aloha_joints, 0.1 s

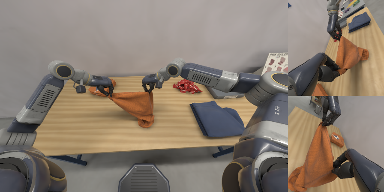R joints 34 95 -93 89 99 -47 -6, 527 -23 1073, 3 5 -100, 51 86 6, 0, tips 14 39 125, 24 49 125, 7 51 126, -10 43 56, -22 42 51. L joints 59 68 -62 100 86 -82 -22, 481 198 1096, 3 -4 -100, -57 82 -5, 0, tips 15 -42 125, 24 -50 126, 6 -47 126, -10 -43 56, -22 -42 51. Torso joints 645. Base. Head 0 49. Camera 113 1 1504, 66 0 -75, 0 -100 0
[1.032, 1.188, -1.088, 1.752, 1.501, -1.434, -0.380, 0.00, 0.015, -0.042, 0.125, 0.024, -0.050, 0.126, 0.006, -0.047, 0.126, -0.010, -0.043, 0.056, -0.022, -0.042, 0.051, 0.597, 1.656, -1.624, 1.560, 1.722, -0.817, -0.108, 0.00, 0.014, 0.039, 0.125, 0.024, 0.049, 0.125, 0.007, 0.051, 0.126, -0.010, 0.043, 0.056, -0.022, 0.042, 0.051, 0.645, 0.000, 0.000, 0.000, -0.001, 0.851]

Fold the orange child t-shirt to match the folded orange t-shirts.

[0.971, 1.220, -1.068, 1.727, 1.500, -1.422, -0.341, 0.00, 0.021, -0.083, 0.099, 0.017, -0.028, 0.114, 0.003, -0.028, 0.112, -0.011, -0.043, 0.055, -0.022, -0.041, 0.051, 0.680, 1.681, -1.589, 1.598, 1.769, -0.837, -0.141, 0.00, 0.021, 0.083, 0.100, 0.017, 0.028, 0.115, 0.004, 0.031, 0.113, -0.011, 0.042, 0.056, -0.021, 0.041, 0.051, 0.646, 0.000, 0.000, 0.000, 0.002, 0.851]
